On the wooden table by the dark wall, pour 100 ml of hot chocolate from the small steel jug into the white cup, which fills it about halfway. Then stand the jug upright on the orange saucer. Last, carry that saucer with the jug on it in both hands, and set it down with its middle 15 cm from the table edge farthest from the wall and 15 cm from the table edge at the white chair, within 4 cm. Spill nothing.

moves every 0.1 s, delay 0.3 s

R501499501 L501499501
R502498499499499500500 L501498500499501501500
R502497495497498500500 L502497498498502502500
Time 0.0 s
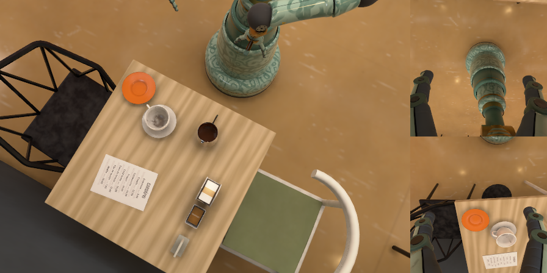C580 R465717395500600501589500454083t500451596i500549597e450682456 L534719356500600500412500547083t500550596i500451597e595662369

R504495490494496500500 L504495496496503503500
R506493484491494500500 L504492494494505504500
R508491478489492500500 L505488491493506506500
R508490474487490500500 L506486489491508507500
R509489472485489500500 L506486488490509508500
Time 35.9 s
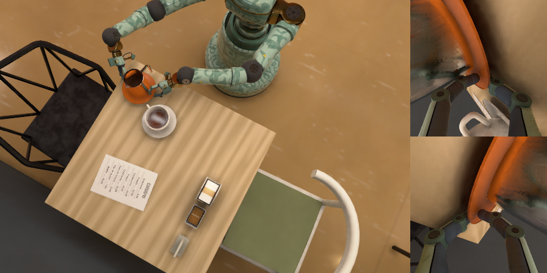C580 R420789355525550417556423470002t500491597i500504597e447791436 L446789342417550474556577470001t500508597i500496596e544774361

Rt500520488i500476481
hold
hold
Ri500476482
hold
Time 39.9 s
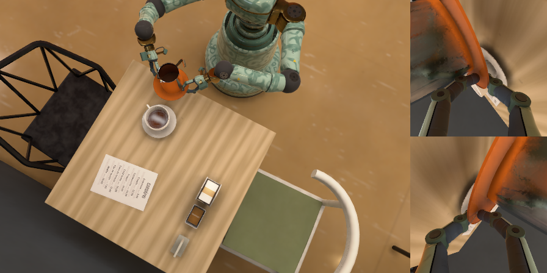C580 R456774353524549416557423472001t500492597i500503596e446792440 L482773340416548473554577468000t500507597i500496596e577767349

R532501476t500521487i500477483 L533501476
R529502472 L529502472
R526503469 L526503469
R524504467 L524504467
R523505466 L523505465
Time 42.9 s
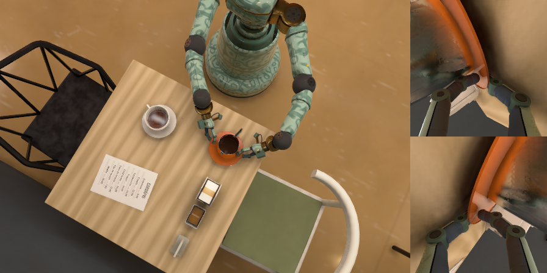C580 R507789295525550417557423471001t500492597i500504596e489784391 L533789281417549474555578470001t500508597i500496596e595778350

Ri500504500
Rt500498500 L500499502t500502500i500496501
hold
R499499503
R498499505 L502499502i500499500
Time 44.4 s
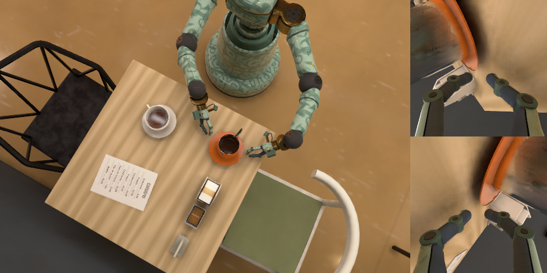C580 R502785303524550417557423471012t500488596i500511596e480788396 L542785282417549474555578470013t500513597i500489597e601777351

hold
hold
R500499502
R499499503 L498499503
L497499503
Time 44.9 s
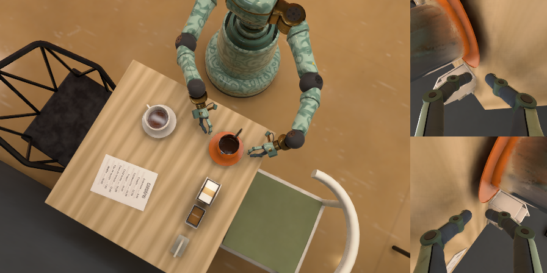C580 R502785303524550417557423471013t500488596i500511596e479788396 L543784282417549474555578470012t500512597i500489597e601777351

hold
hold
R500496504t500498500i500503500 L501496503t500502500i500498500
R501492507t500486500i500514500 L503493505t500514500i500486500
R502487510t500487500 L506488509
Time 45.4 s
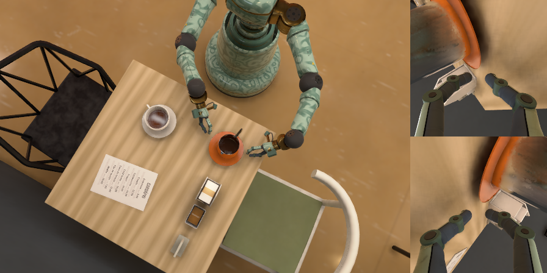C580 R502785304524550417557423471013t500488596i500511596e479788396 L542784282417549474555578470012t500512597i500489597e601777351

R502483513 L509483512
R503479517 L511479513e513491504
R504477519 L512477514
R504478518 L511478514
R504482515e494492502 L509481512
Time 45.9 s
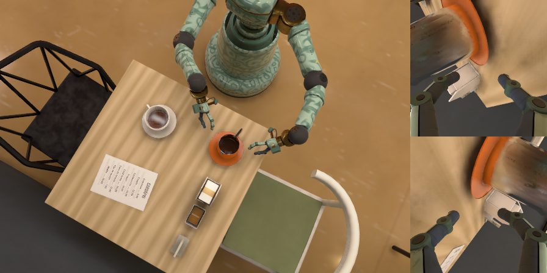C580 R503779308524550417557423471038t500475597i500524597e477787397 L546779285417549474555578470039t500525597i500476597e605776352

R502487511 L506486509
R501491508 L504491506
R501495504500500499500 L502495504
hold
hold
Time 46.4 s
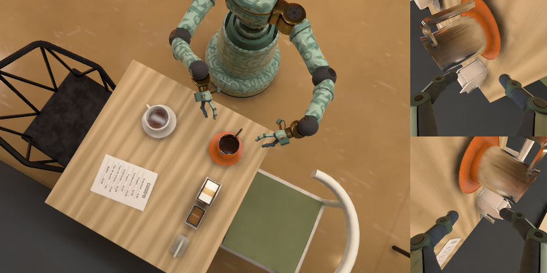C580 R504770315524550417557423471040t500475596i500525597e473784399 L550770291417549474555578470040t500526597i500475597e612772355

hold
R500499502
hold
hold
hold
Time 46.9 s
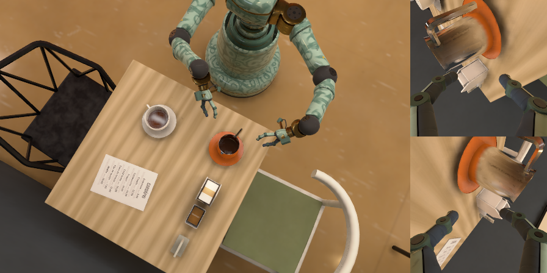C580 R504769316524550417557423470040t500475596i500525597e473784399 L551769291417549474555578470040t500526597i500475597e613771355

hold
hold
hold
hold
hold
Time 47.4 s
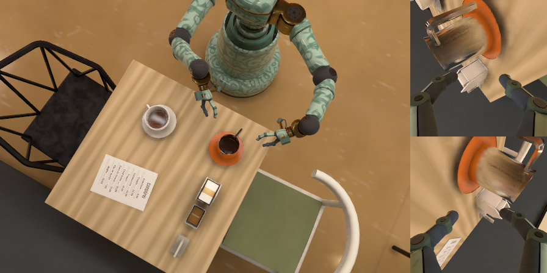C580 R504769316524550417557423470040t500475596i500525597e473784399 L551769291417549474555578470040t500526597i500475597e613772355

hold
hold
hold
hold
hold
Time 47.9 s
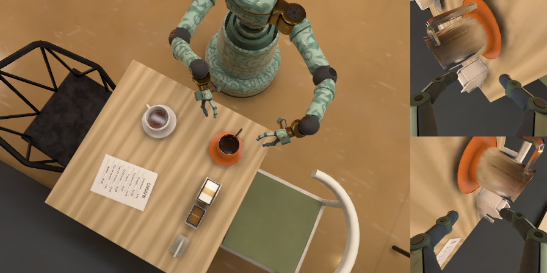C580 R504769316524550417557423470040t500475596i500525597e473784399 L551769291417549474555578470040t500526597i500475597e613772355

done
